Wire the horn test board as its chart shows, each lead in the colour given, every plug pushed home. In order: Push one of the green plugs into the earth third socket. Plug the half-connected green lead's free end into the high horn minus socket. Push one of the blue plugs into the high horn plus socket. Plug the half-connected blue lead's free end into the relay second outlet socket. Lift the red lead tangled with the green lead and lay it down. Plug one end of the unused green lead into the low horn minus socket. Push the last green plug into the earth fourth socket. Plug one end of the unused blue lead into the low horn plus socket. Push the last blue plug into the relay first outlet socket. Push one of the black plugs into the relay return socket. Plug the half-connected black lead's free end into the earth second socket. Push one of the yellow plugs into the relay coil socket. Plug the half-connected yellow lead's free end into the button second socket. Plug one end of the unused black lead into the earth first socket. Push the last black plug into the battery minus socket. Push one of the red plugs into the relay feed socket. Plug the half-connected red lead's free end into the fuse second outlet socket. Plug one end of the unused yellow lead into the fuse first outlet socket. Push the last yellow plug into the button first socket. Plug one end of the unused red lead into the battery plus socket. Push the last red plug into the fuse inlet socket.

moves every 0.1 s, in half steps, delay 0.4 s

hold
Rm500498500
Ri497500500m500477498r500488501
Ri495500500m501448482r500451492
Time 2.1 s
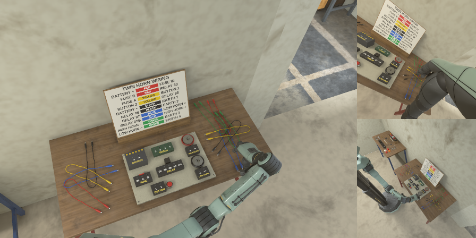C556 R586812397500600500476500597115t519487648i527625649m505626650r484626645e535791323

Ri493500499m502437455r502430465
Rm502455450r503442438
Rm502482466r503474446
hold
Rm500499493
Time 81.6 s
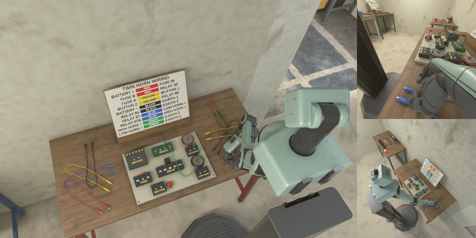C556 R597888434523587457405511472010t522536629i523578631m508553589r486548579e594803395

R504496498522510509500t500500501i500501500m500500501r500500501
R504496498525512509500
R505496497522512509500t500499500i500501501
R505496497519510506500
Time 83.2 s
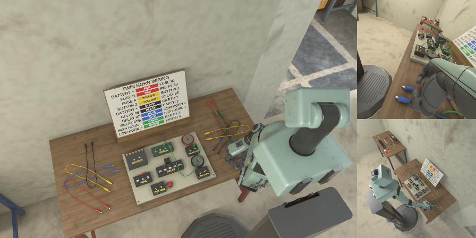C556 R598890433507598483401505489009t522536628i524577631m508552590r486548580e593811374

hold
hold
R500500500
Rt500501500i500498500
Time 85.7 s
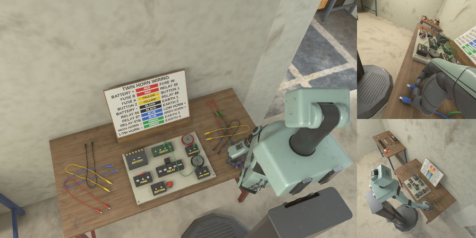C556 R598890432507598483401505490000t522542629i525566631m508553579r486549571e593811373

R500484500
R500492500
hold
hold
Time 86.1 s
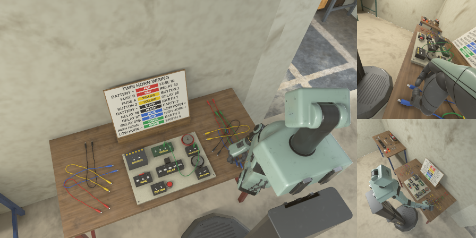C556 R598884431507598483401505490000t522542629i525566631m508554577r486551568e592811371

hold
R504488503504504503500t501510496i502492496r500501500
R508474507509510504500t501511495i502491495
R514456513515518508500i502490495m500500499
R520438517522524511500
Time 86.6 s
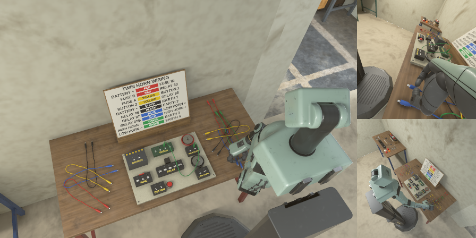C556 R598883431507598483401505489000t522542629i525566631m508554576r486551568e592811371

R524422521527530513500
R526410525528532515500
R526406525526532516500
R525406526523530515500
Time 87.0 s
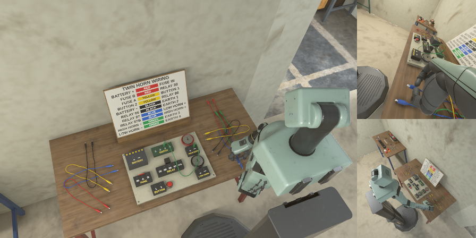C556 R600876434501600491400501500000t523543629i526566631m508554576r486552568e592812367

R524408524522526516500
R523408522519524515500
R523406522519524515500
R523406522521524514500
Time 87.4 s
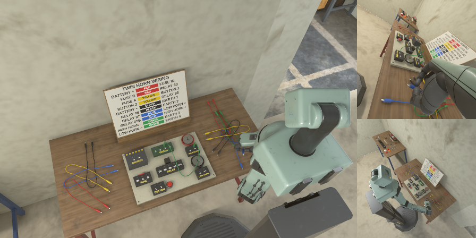C556 R605856440491599513403488522000t522543629i526566632m508554576r486552568e592813362

R523408522520524512500
R523408522520524512500
R521406523522526511500
R521408523522526511500t501507497i501493496
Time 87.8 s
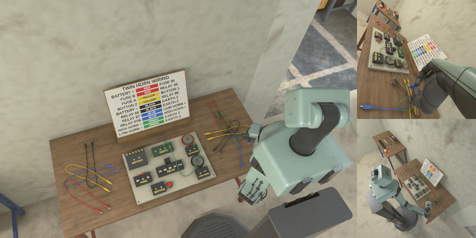C556 R610835446484594530411473537000t522543629i526566632m508554576r486552568e593813361

R521410523521524510500
R520410521518522509500
R518414518515516508500t501508497
R517424516513510507500
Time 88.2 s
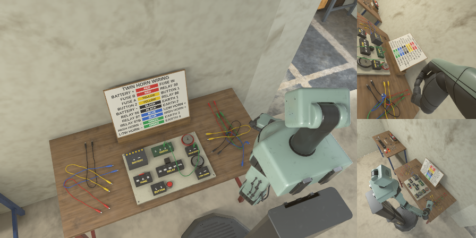C556 R615815452483587546422460548000t522547627i526561629m508554576r486552568e595812361

R510456511i500493496
R502486504501502502500t500505498i499495498m500501498r500501498
Rt500499500i499499500
Rt501500500m500500502r500499501
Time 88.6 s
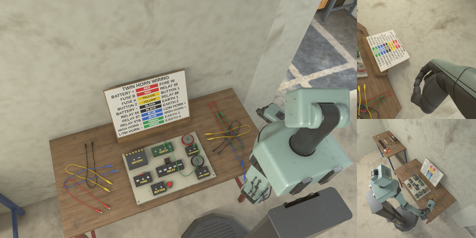C556 R619795456485580559432449552000t523547627i527561629m508554576r486552568e599812364

Ri501500500m500499504r500498504
R499510498497498499500t500499500i500503500m500499506r500498505
R500522496494498501500t500493500i499510500m500500507r500499506
R496544493488496502500t500488502i498515500m500500507r500499507
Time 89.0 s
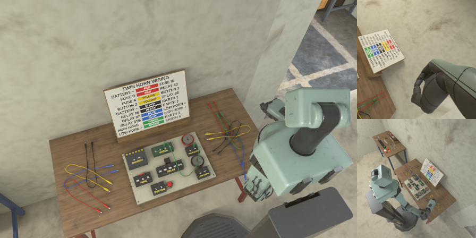C556 R620792457485579560433448553000t522546628i525562630m508555574r486552566e599812365

R494564488481492503500t500489501i498513500m500500507r500499507
R492584484475490504500t500495500m500499506r500499506
R493598481471488504500i499502500
R493604481468488503500
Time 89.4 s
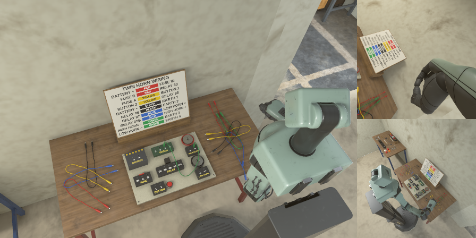C556 R619795456484581557433449554000t522542628i525568630m508553582r486550573e599812364

R493604481468490503500
R492604480468492503500
R492604480469492505500
R490604480469494505500
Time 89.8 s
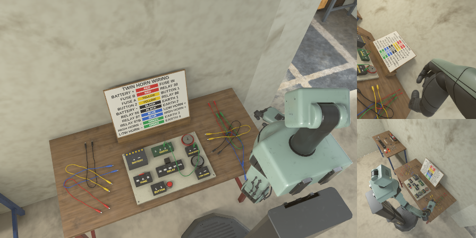C556 R617815452478589539430458557012t522535629i523578630m508552589r486549580e597812364

R490604480466494504500
R493604481466494504500
R493602481469496505500
R492604480469498505500
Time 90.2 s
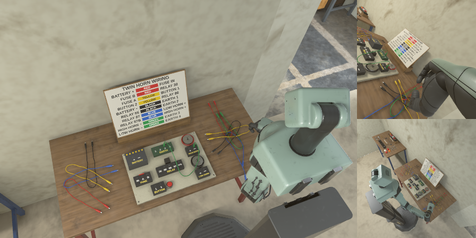C556 R615839446472595515427469561011t522535629i523578630m508552589r486549580e597812364

R493602481469498505500
R492594484473498505500
R494582488479498504500
R497566490485500501500
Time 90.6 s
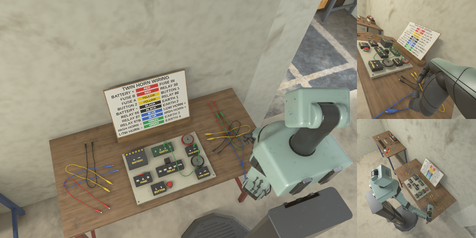C556 R613862441468594490426482564011t522535629i523578630m508552589r486549580e600811369

R499548494491500500500
R498530496
R499516498
R500506500
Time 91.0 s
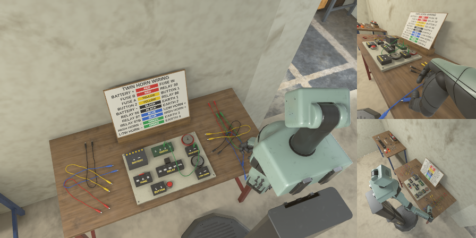C556 R611882437464589471425491566011t522535629i523578630m508552589r486549580e605808376

hold
hold
R498504496
R495510494
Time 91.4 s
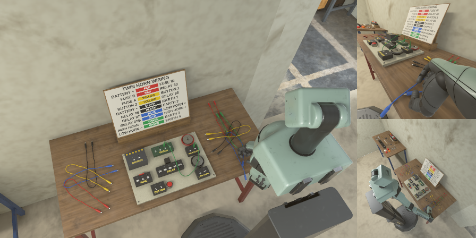C556 R611888436464588469425493566011t522535629i523578630m508552589r486549580e606808377

R493518490
R492522488
R495522491
R497520495
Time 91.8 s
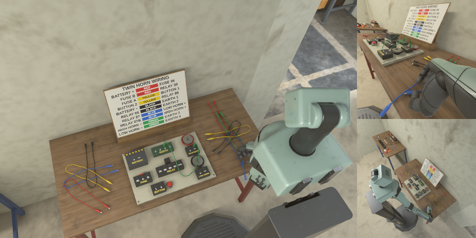C556 R611889435464588469425493566011t522535629i523578630m508552589r486549580e606808377

R499514498500498500500
R500510500
hold
Rt499499500
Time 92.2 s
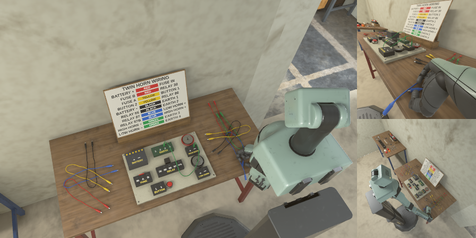C556 R610894433464588469425493566011t522535629i523578630m508552589r486549580e606808377

hold
Rt499499501
hold
hold
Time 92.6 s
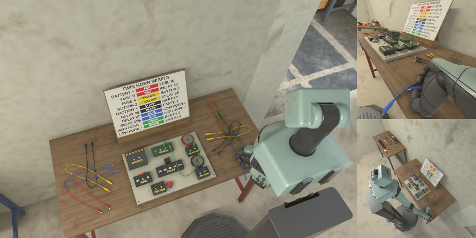C556 R610895433464588469425493565011t523535628i523578630m508552589r486549580e607807378

R499504498t498499501
R499506498
hold
Rt498498501
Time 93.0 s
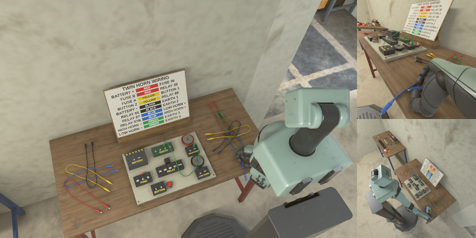C556 R610895433465588469425493565011t523535628i523578630m508552589r486549580e607807378

hold
Rt497498502
Rt498500501i500498500
Rt499503501i501495500
Rt499504500
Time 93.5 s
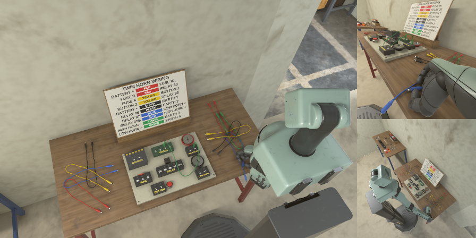C556 R610895433465588469425493565011t523535628i523578630m508552589r486549580e607807378

Ri501495500
Ri500495500
Ri500495500
Rt498502501i500495500
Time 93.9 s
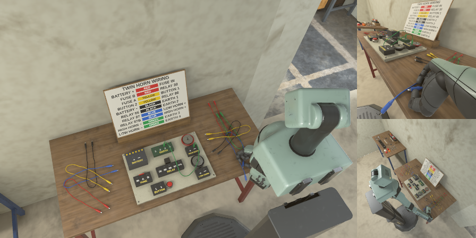C556 R610895433465588469425493565008t523536628i524575630m508552589r486549580e607807378

Ri501495500
Rt499503501i501495500
Rt499500500i500499499
Rt499503499i500497498m500500499r500500498
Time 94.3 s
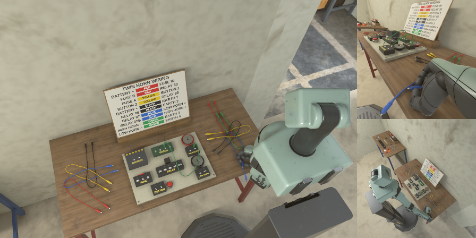C556 R610895433465588469425493565003t524539628i524569631m508552589r486549580e607807378

Rt499506498i501495497m500500496r500500496
Rt499507498i501494498
R497502499m500500496r500500496
R497498499m500500496r500500497
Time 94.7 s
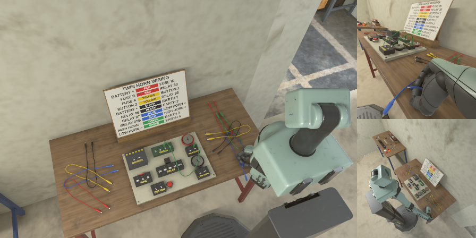C556 R610895433465588469425493565000t524540628i525566630m508552589r486549580e607807378

R497492499i501494497m500500496r500500497
R499486498m500500496r500501497
R500478500t500504499i501496498m500500496r500501497
R500474500t500503499m500501497
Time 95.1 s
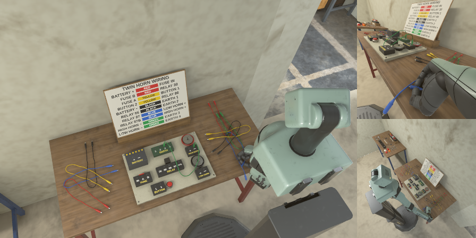C556 R610895433465588469425493565000t523541628i525565631m508553584r486549575e607807378

R500472500m500501500r500501499
R499470498
R500476500m500500502r500500501
R500484500
